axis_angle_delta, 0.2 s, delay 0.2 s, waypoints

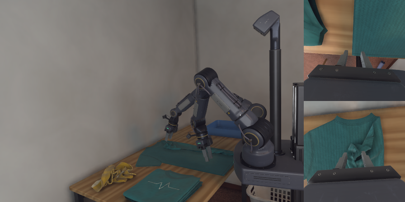R 673 -316 843, 36 -10 -93, -26 -97 0, 45. L 316 18 851, -24 6 -97, -27 -96 0, 40. Base. Camera 88 1336 1404, 38 -91 -15, -92 -38 -8

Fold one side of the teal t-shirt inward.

right position: -0.3 1.2 0.0; rotation: 0.21 0.55 0.81 0.5
left position: -3.2 1.1 -1.9; rotation: 0.28 0.93 0.22 5.6
base: 0.0 0.0 0.0
